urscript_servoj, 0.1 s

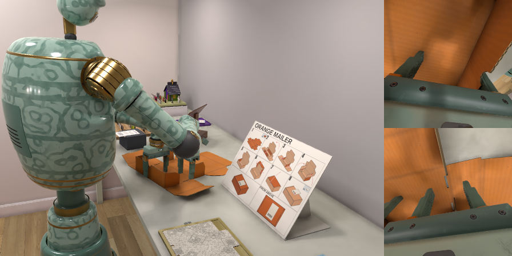R joints 46 23 -63 85 83 -109 88, 442 -129 839, -2 0 -100, -2 -100 0, 60. L joints 49 9 -79 80 82 -104 10, 382 3 818, -6 0 -100, -100 1 6, 95. Torso joints 405. Base. Camera -445 -1137 1456, 64 71 -30, 75 -67 3
servoj([0.7992, 0.4071, -1.1016, 1.4847, 1.4435, -1.8960, 1.5303]) # right
rq_move(116) # right
servoj([0.8626, 0.1558, -1.3702, 1.3975, 1.4328, -1.8170, 0.1811]) # left
rq_move(35) # left
set_torso([0.405])
set_base([0.000, 0.000, 0.0000])

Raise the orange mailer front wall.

servoj([0.8911, 0.3177, -1.0705, 1.2405, 1.5298, -1.9189, 1.3925]) # right
rq_move(132) # right
servoj([0.8546, 0.1416, -1.3662, 1.3442, 1.4487, -1.8039, 0.1429]) # left
set_base([0.000, 0.000, 0.0006])
